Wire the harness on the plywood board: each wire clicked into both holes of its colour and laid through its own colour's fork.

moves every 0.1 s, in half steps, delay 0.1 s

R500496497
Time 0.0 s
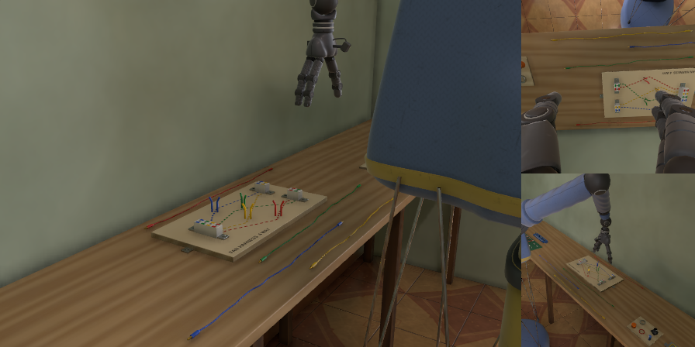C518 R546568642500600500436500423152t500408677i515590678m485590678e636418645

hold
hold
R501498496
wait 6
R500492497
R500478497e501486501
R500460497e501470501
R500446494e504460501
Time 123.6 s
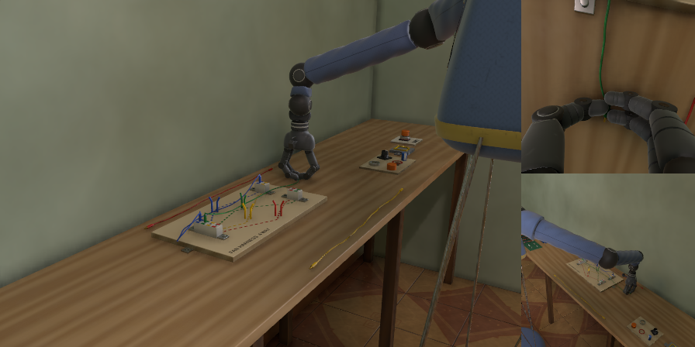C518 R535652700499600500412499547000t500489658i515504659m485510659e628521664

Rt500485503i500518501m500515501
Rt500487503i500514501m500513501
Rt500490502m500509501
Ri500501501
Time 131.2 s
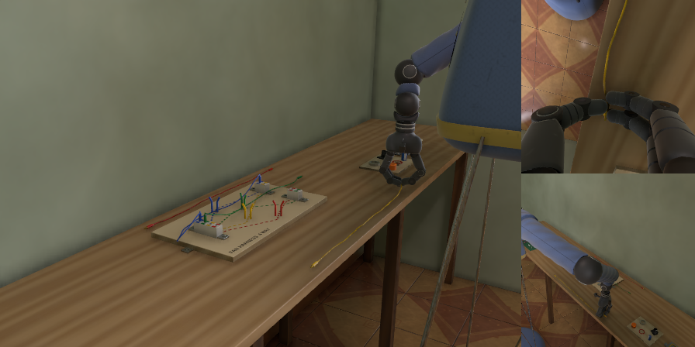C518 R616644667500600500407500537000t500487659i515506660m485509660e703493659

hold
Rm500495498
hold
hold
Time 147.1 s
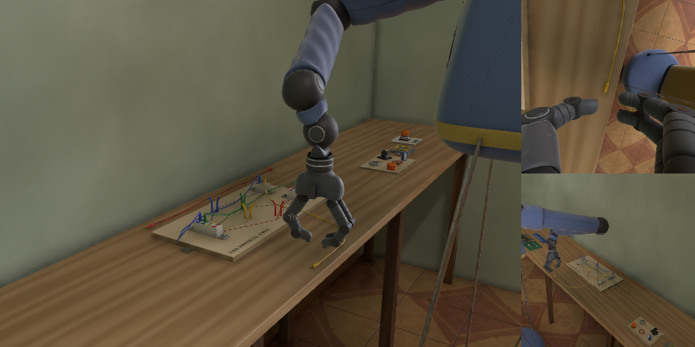C518 R535637535500600500590500456028t500474658i515524660m485525660e553510633

R505552509e524532509
R500544500500502503500e515526502
R501540499e513526499
R503524497e511518501
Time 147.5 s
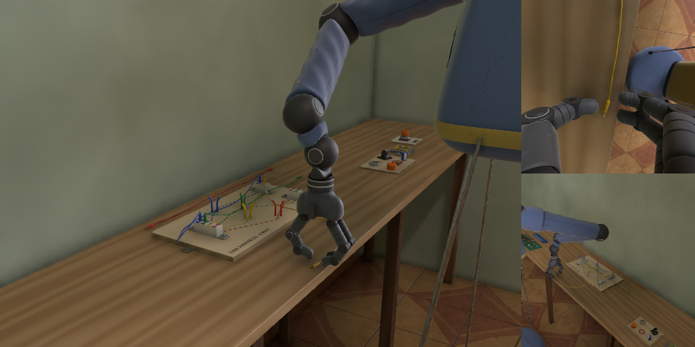C518 R536650539500600500587500451028t500474658i515524660m485525660e558518634

Re508508503
Ri500500501m500499500
Rt500503499i500497500m500497500
Rt500506498i500496499m500495499
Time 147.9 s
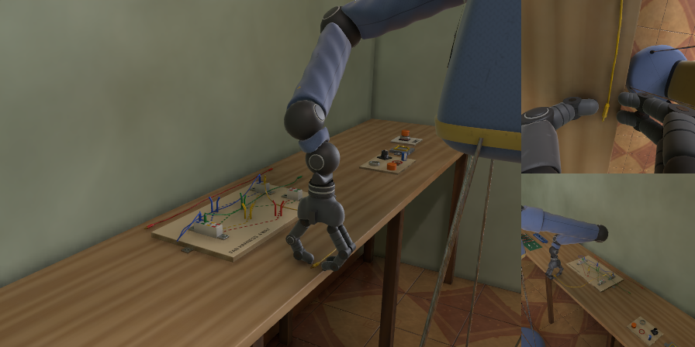C518 R536652539499600500587500451028t500474658i515524659m485524659e559520634

hold
R497502500t500503500i500497500
R497494500
R499484499t500501501i500498501m500498501
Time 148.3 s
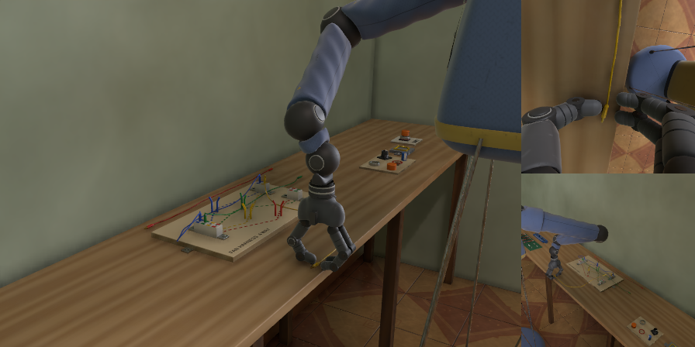C518 R536652539500600500587500451018t500479656i515520657m485520658e559520634

R500472497i500498501
R500464497t500502500i500498500m500498500
R500454497t500501502i500499502m500499502
R501452499501500499500t500503502i500497502m500497502
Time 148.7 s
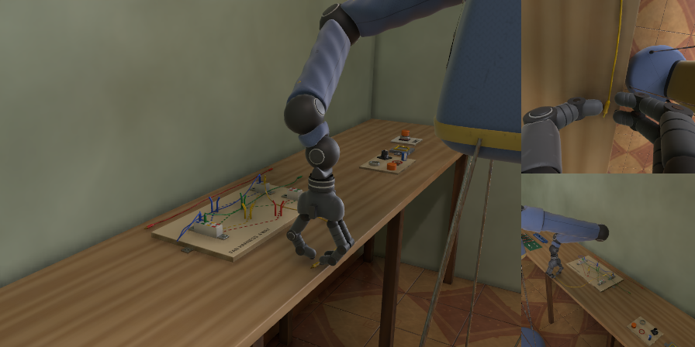C518 R536648539499600500587500451015t500480657i515518658m485518658e558517635

R501466499t500503501m500497501
Rt500504500i500495500m500495500
Rt500504500i500495500m500495500
Ri500495500m500495500
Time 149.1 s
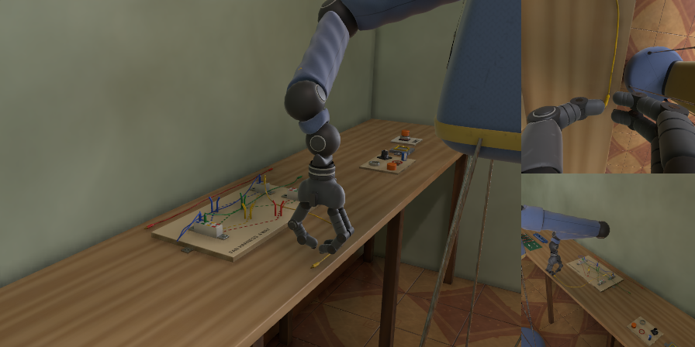C518 R536641539500600500587500450009t500484658i515515660m485515660e557513636

Rt500503500i500495500m500495500
Rt500504500i500495500m500495500
Rt500504500i500496500m500496500
Rt500504500
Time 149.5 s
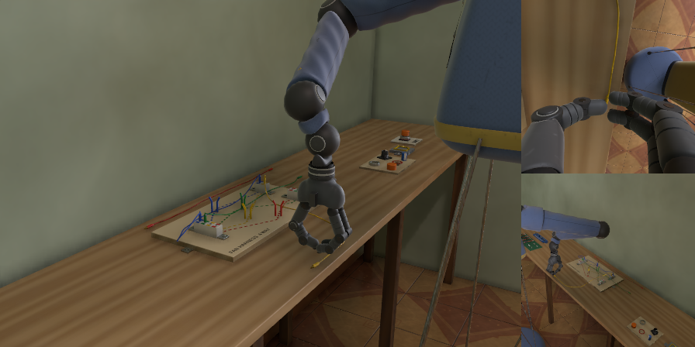C518 R536641539500600500587500451000t500488658i515509660m485509660e557513635

R500498497t500500499i500498499
Rt500502498i500497498m500497498
Rt500504498i500496498m500496498
Rt500504498
Rt500502499
Rt500499500i500500501m500500501
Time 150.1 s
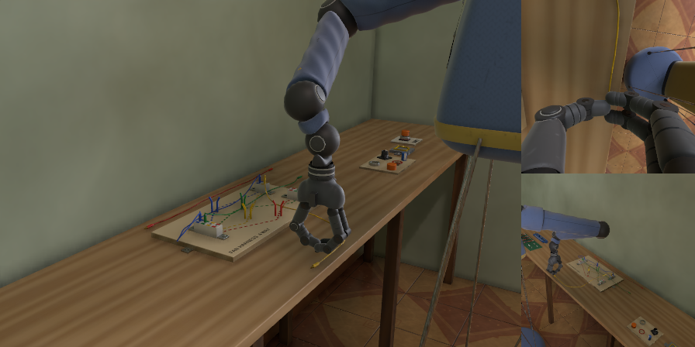C518 R536641539500600500587500451000t500491657i515505660m485505660e557513635

hold
R501498499
Ri500500499
Rt500502500i500499499m500499499
Rt500504498i500497498m500497498
R500496497
R500474497t500499499i500501499m500501499
R500446497t500490502i500511501m500511501
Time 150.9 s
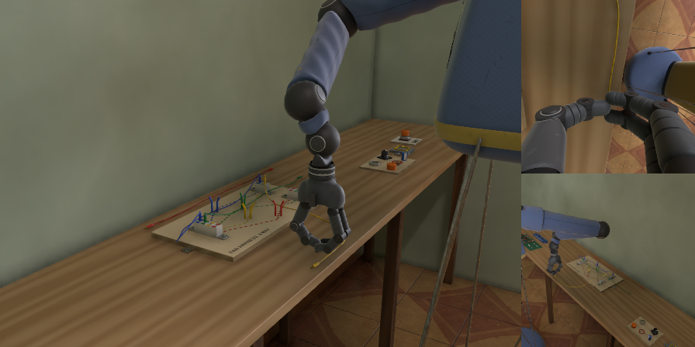C518 R536641539500600500587500451000t500492657i515505659m485505659e557513635

R496426490t500484502i500518501m500518501
R490424480t500484502i500517501m500517501
R477430456t500490500e447436470
R463440434m500505500e417420440
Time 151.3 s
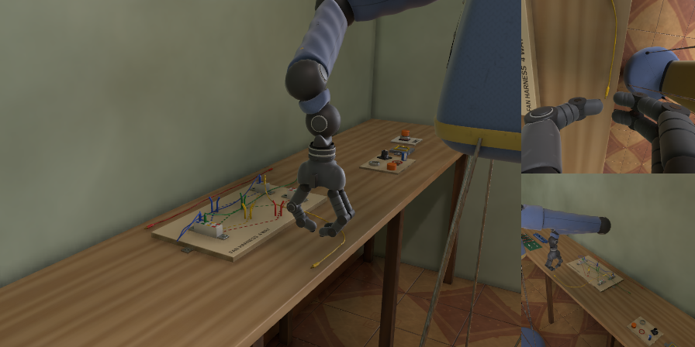C518 R535628537499600500587501451019t500478659i515519660m485519660e554505636

R459454432501498499500i500502500e423436434
R467466444e453464459
R485480468
R498492489
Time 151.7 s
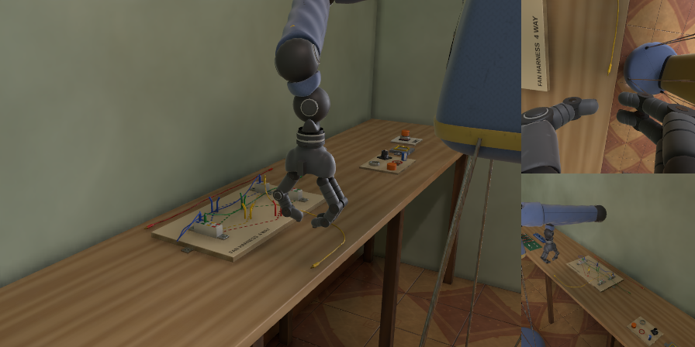C518 R527618525500600500587500451028t500474658i515524660m485524660e539492623

hold
hold
hold
hold
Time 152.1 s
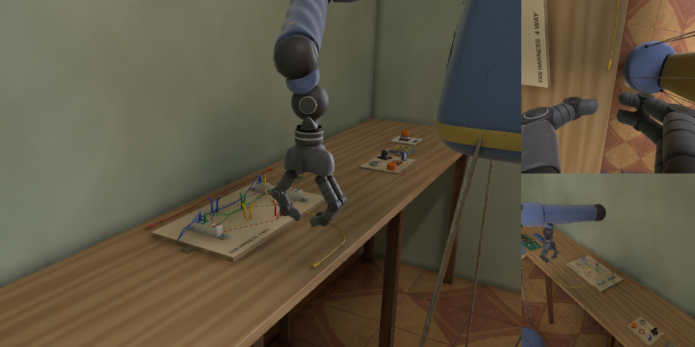C518 R527617524500600500587500451028t500474658i515524660m485524660e538492622

R499498496
R499498496
hold
hold
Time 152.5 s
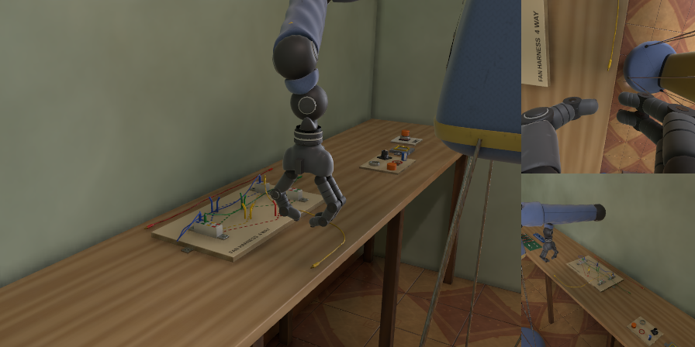C518 R526617523500600500587500451028t500474658i515524660m485524660e538492622

R511524512
R520552528
R530576543
R532586552
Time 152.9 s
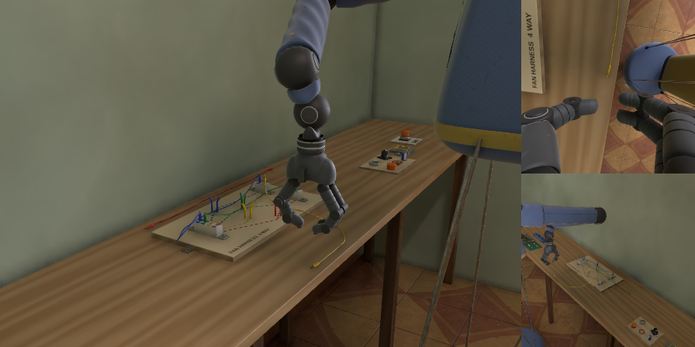C518 R529625527500600500587500451028t500474658i515524660m485524660e541496624

R534588550e558556545
R527580543e552550534
R518566527e538542522
R511554512e528538513
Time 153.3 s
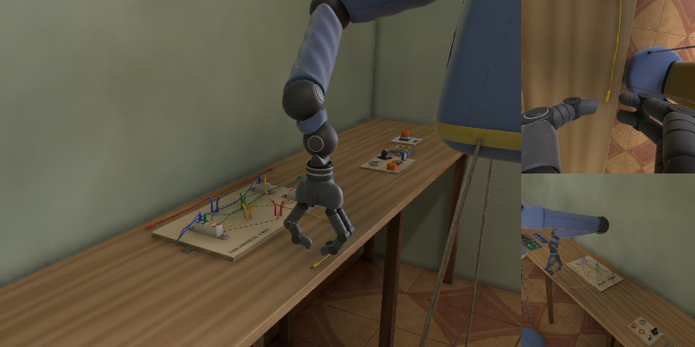C518 R535643538500600500587500451028t500474658i515524660m485524660e551507632

R503542503e519532507
R501538499e513526502
R500524497
hold
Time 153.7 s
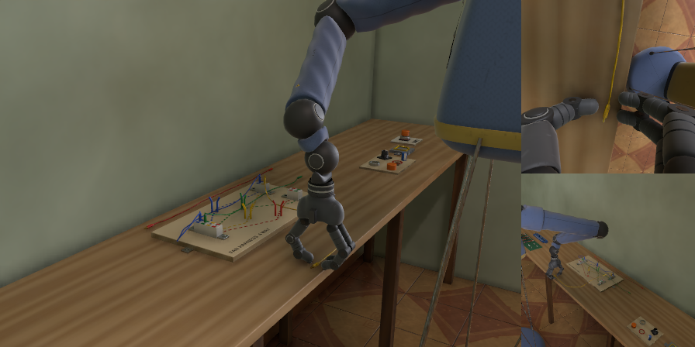C518 R536652539500600500587500451028t500474658i515524659m485524659e555515633

hold
Rt500505501i500497501m500497501
Ri500496501m500496501
Rt500505501
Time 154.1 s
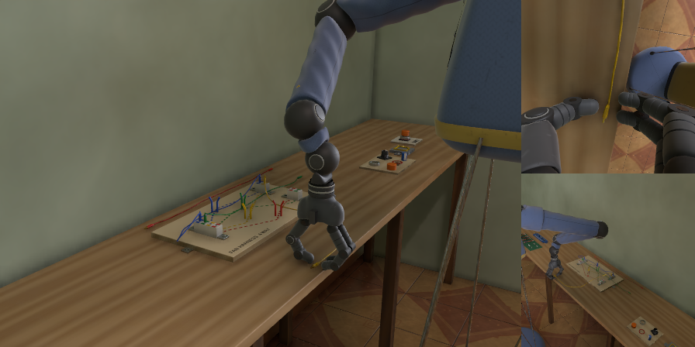C518 R536652539500600500587500451025t500476658i515523659m485523659e555515633

Rt500503501i500496501m500496501
Ri500496501m500496501
Rt500502501i500496501m500496501
Rt500503501i500496501m500496501
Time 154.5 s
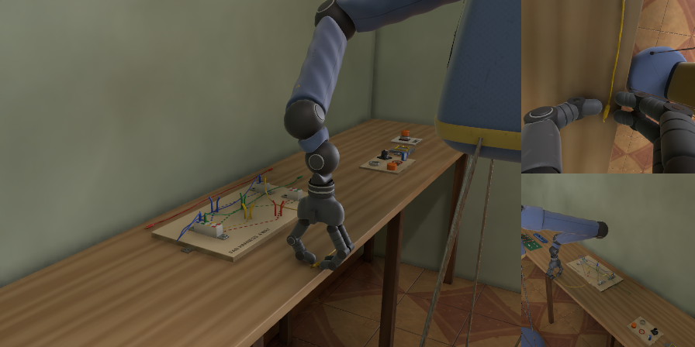C518 R536652539500600500587500451017t500479658i515519659m485519659e555515633

Ri500496501m500496501
Rt500503500i500496500m500496500
Rt500503500i500495500m500495500
Rt500504500
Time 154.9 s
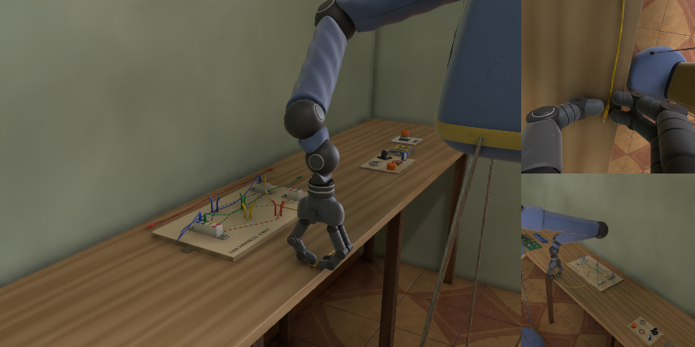C518 R536652539500600500587500451009t500483658i515514659m485514659e555515633

Ri500496501m500496501
Rt500503501i500496501m500496501
Rt500503501i500496501m500496501
Rt500504501i500496501m500496501
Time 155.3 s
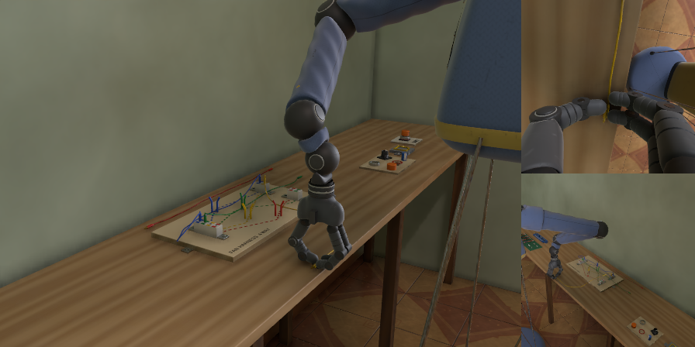C518 R536652539500600500587500451001t500486658i515509659m485509659e555515633

Rt500498501i500496501m500501501
Ri500495500
Ri500495500
Rt500502500i500500499m500499500
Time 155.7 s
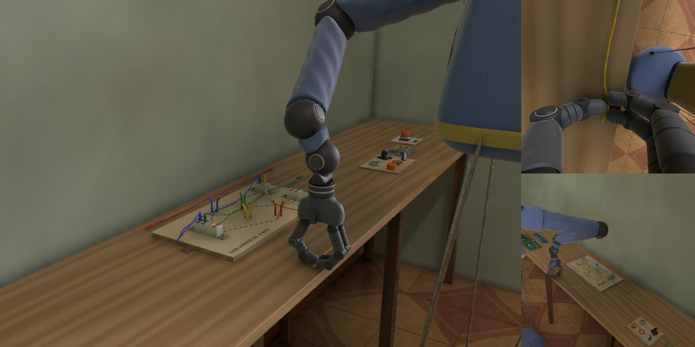C518 R536652539500600500587500451000t500486658i515506659m485508659e555515632

Rt500504499i500500499m500498499
hold
R501496499m500498500
R501486499i500499500
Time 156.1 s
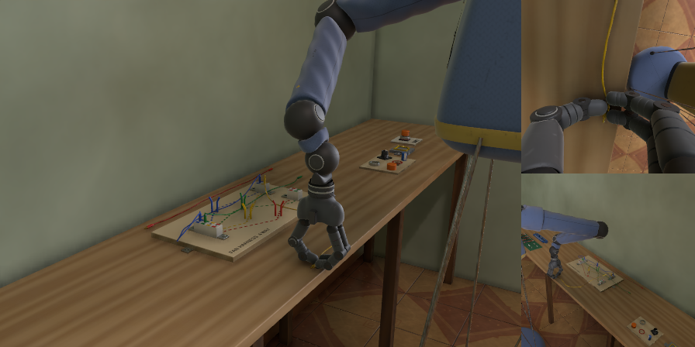C518 R536652539500600500587500451000t500487657i515506659m485509659e555515633

R500476497
R500466494t500503499m500497499
R502454496t500504498i500498499
R501450499i500497499m500496499
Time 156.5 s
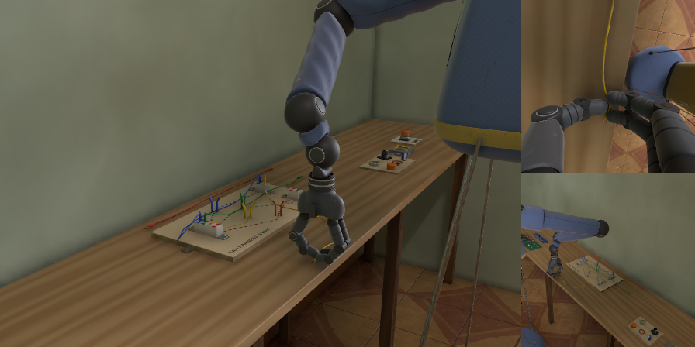C518 R536647539500600500587500451000t500487658i515507659m485509660e554512633

R500466497t500504498m500496498
hold
Rt500505498
Ri500497499m500495498
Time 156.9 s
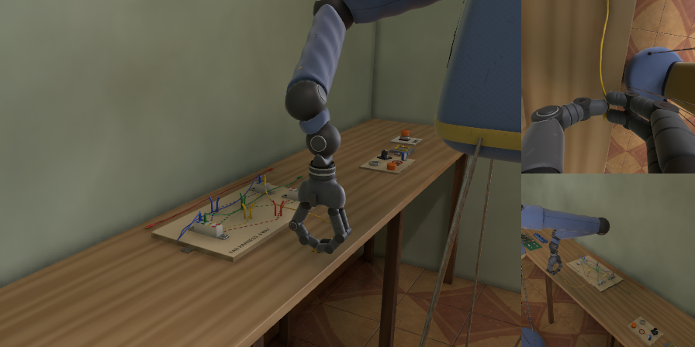C518 R536641539500600500587500451000t500488658i515506660m485508660e554508634

hold
hold
R501498499
hold
hold
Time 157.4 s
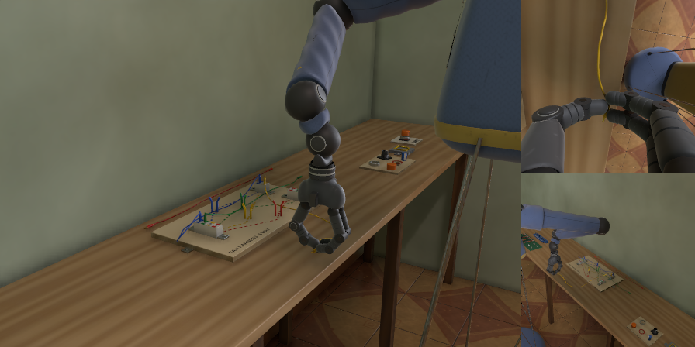C518 R536641539500600500587500451000t500488659i515505660m485509660e554508634

hold
R496466496500498503500t500507496i500496498m500493497e498472507
R493432493500496506500i500495497m500493496e495450510
R488400489499492508500e492428509
R488384487501490510500t500508495e490414509
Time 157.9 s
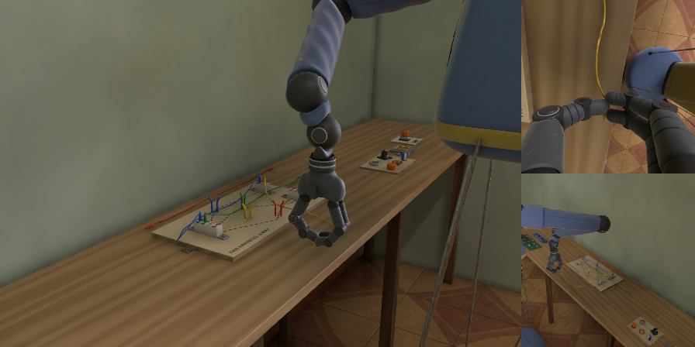C518 R535635539498600500588502453000t500488659i515504660m485508661e553503635

R485372486502488514500e490404506
R484368485502486517500e495402507
R484368485502484517500e500400506
R484370485503484519500e500398500
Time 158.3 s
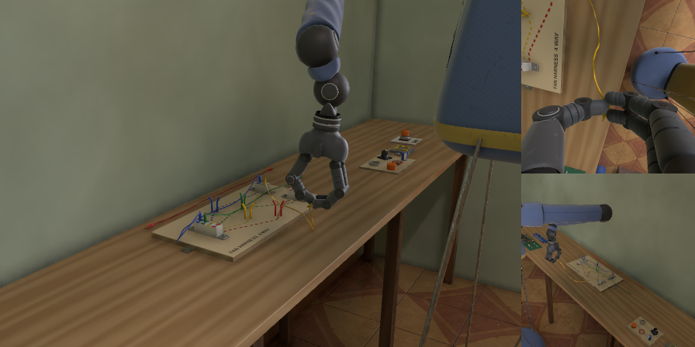C518 R532609536487599500591511460000t500489659i515504659m485508660e550483636

R481370485504482520500e500394494
R476374482504482520500e503396492
R449388478504484520500e503412492
R422418475506484519500e499442490
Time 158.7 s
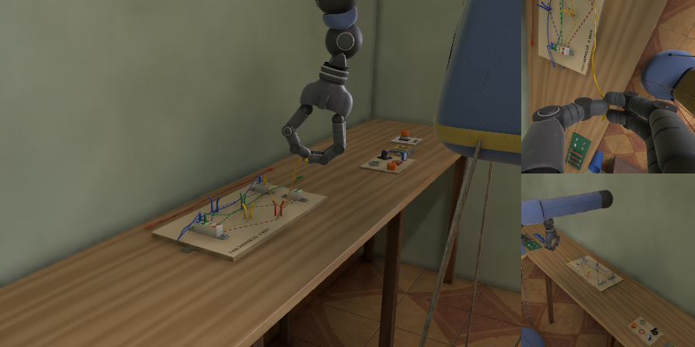C518 R527582534473596500593526472000t500489659i515504659m485508660e549460633

R395460472506484519500e488482484
R380494470506484519500e481520485
R374520473506486519500e478546487
R375530474506488519500e477552486
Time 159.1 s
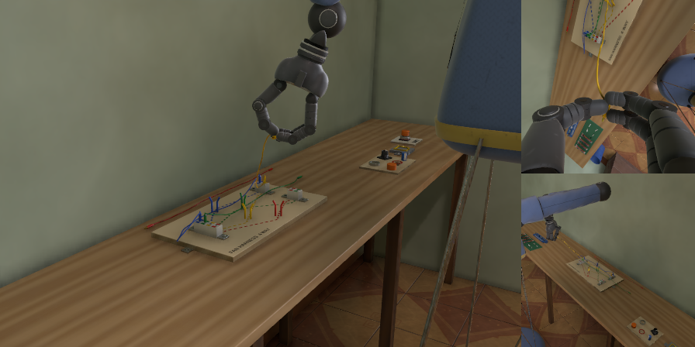C518 R507572529461592500591538484000t500489659i515504659m485508660e545454629

R383540470505490517500e474564483
R393550467503492513500e474566480
R420572461501494504500
R449592457500496497500
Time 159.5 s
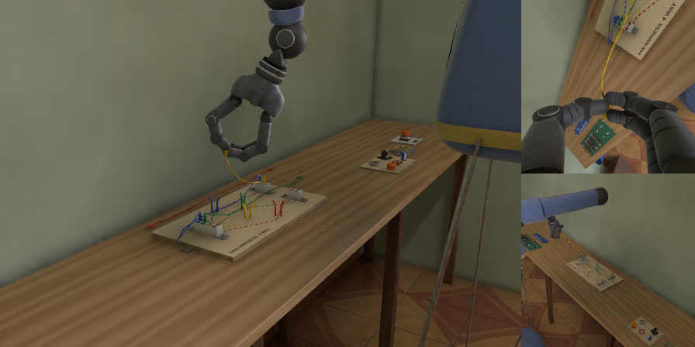C518 R482580523452588500588548493000t500489659i515504659m485508660e538465623

R473606457499498493500
R487610461499498493500e478584466
R495610467502500490500e475578460
R497604473506500489500e473570454
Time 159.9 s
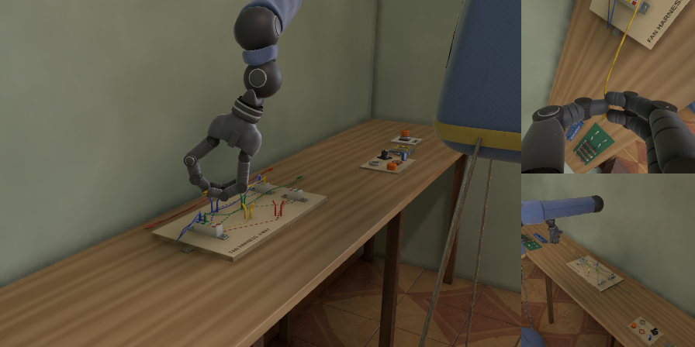C518 R474601515456590499590543495000t500489659i515504659m485508660e531481615

R498602480508500488500
R498598483509498489500
R501598489506498492500
R500594494506500495500
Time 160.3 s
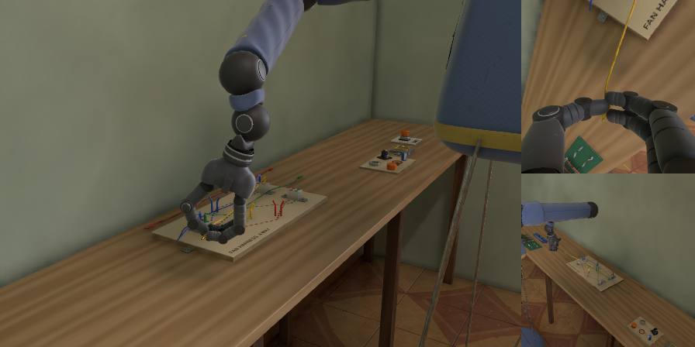C518 R473623511464593503593536497000t500489659i515504659m485508660e526495604

R501592499504500496500e497558473
R503586503503500497500
R508558533501500499500
R517528565501502499500
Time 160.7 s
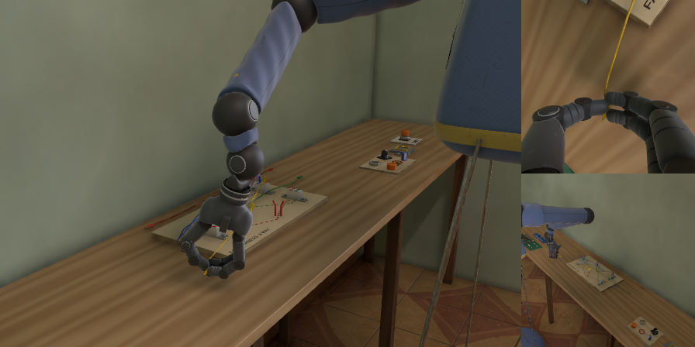C518 R473642511468594506595532498000t500489659i515504659m485508660e525507598

R519494590499506501500
R518476596493514504500e558476596
R512468580479538513500e576494604
R507468553466564522500e592528600
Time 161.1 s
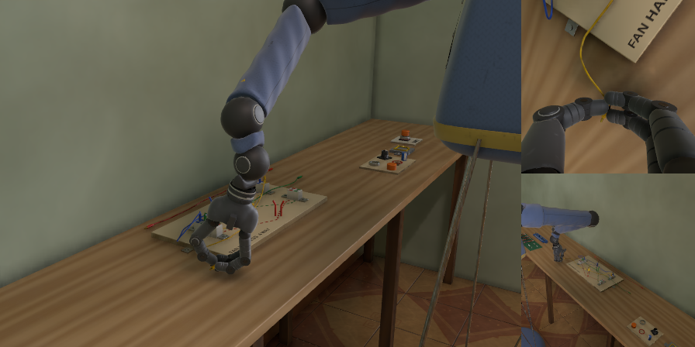C518 R476644528468594507594533493000t500489658i515503659m485508660e534506612

R504470534459576526500e601550593
R500470530456578526500e605554586
R498472525452576524500e610560576
R500474524448576522500e616564571
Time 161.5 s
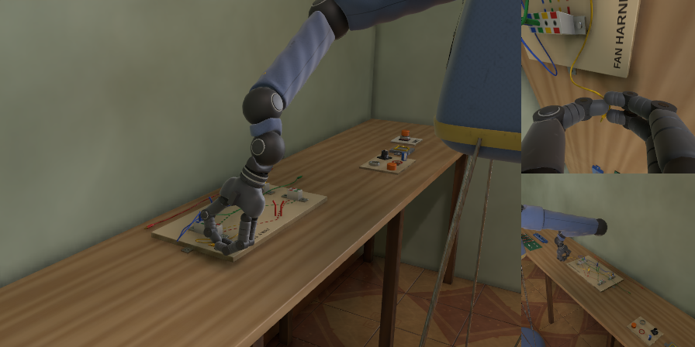C518 R477638538454589501571538441000t500489658i515503659m485508660e553514631

R500476521445572522500e619566563
R500476521443572523500e621568553
R500478521440570523500e621566543
R499478520436568522500
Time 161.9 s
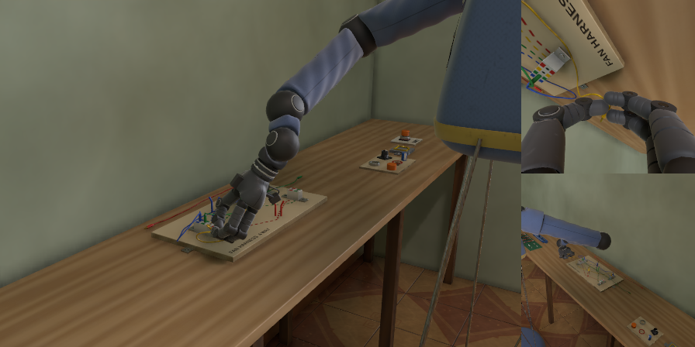C518 R476633543441580497524514404000t500489658i515503658m485508660e576527643

R499478520435566520500
R499478517432564520500e607566512
R499480517429562520500e600562505
R499480517429560520500e595562496
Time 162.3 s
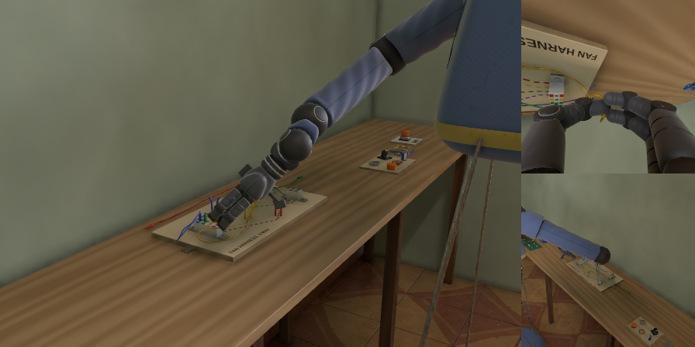C518 R476628548429570494477469408000t500489658i515503658m485508660e598540648

R499480517428558518500e591564489
R499480517427556520500e583562482
R497482518424554519500e578560479
R499482520422552518500e574558475
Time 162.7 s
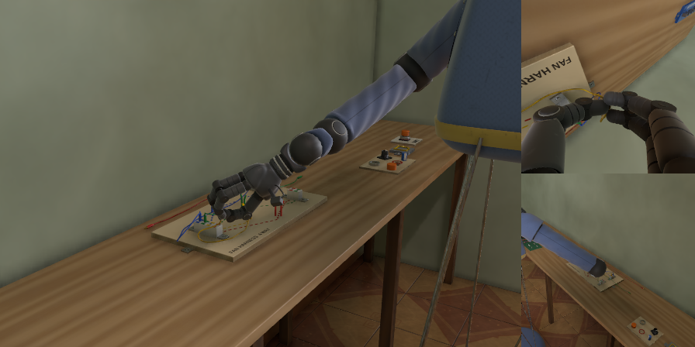C518 R476624553418558494452427452000t500489658i515503658m485508660e616553646

R499484520420550518500e568558472
R497486521418550519500e563556468
R497490524418548519500e557552465
R497492524418544519500e555550462
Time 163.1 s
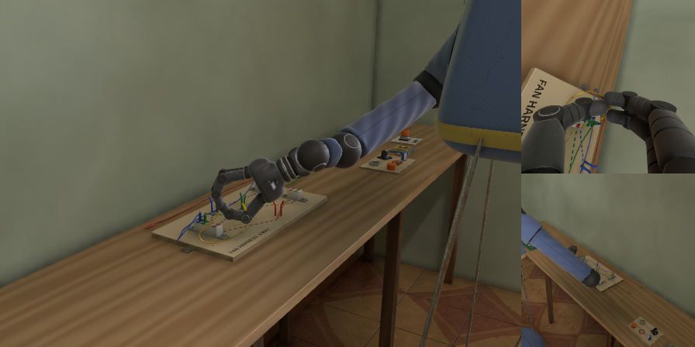C518 R475621558411545497455412518000t500490658i515503658m485508660e629564641

R498496525417542520500e553550461
R497498527415540522500e548550458
R497502530415536522500e544548456
R497506530415534522500e540546454
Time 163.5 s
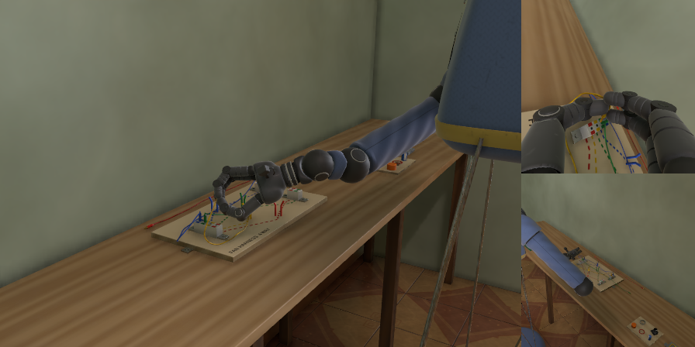C518 R475620564405532502480438576000t500490658i515503658m485508660e640573633

R497512530415532525500e536546450
R497514532413532526500e532548445
R496518535413530526500e530546444
R496516535416526526500e526544445
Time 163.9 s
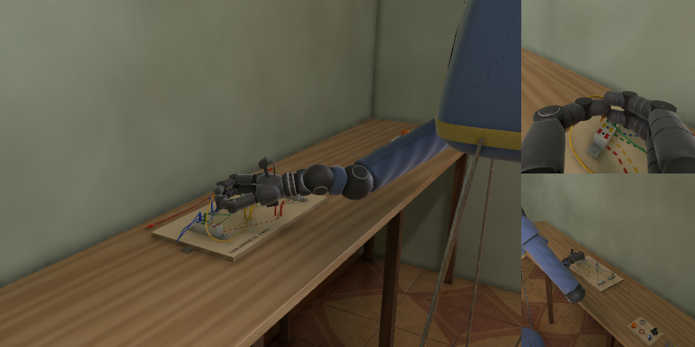C518 R474622572402519509508494600000t500490658i515503658m485508660e647583624

R498516534431520524500e521534455
R498514528449514518500
R499506517471508510500
hold
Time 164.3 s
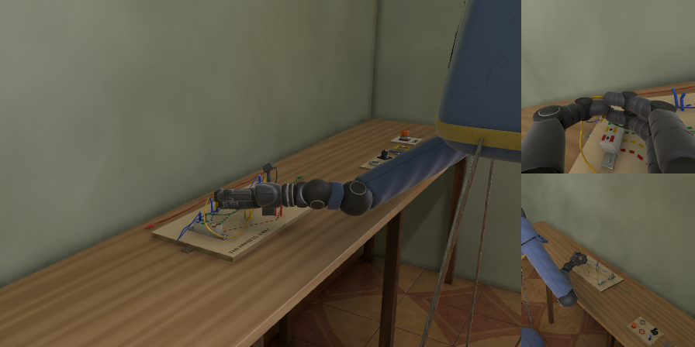C518 R473626580402509516518546587000t500490658i515503658m485508660e652590614

hold
hold
hold
R498496491534494496500
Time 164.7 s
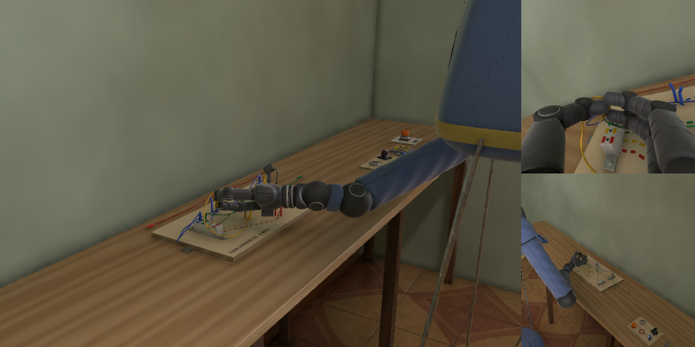C518 R473626580402509517519550584000t500490658i515503658m485508660e652591613

R498494486567486491500e482472540
R497492484587480490500e475460554
R497496484587480490500e476460551
R497512479566484493500
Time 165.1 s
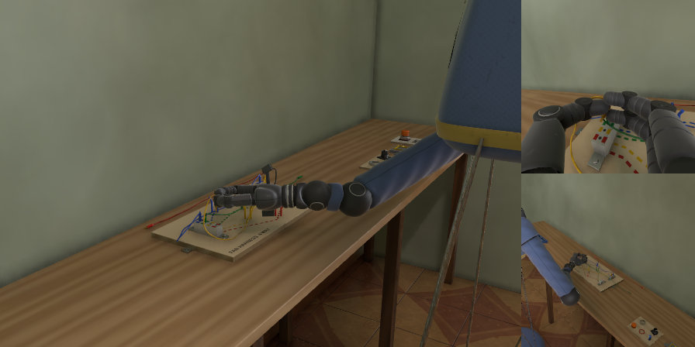C518 R472625578401508512513513598000t500490658i515502658m485508660e649587619

R497526479539490495500
R498520483517496498500
hold
R500498497
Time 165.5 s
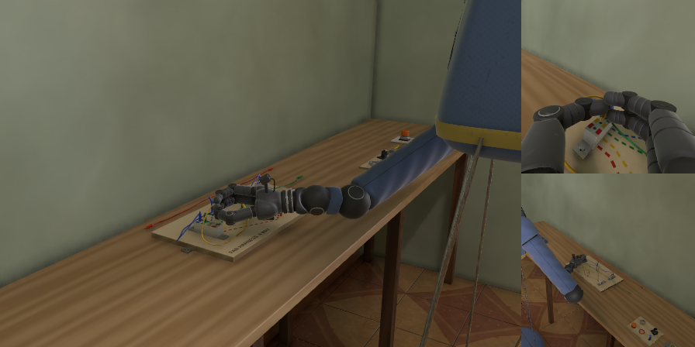C518 R472629575401509507505479598000t500490658i515502658m485508660e645585621

hold
hold
hold
R493504495517498498500
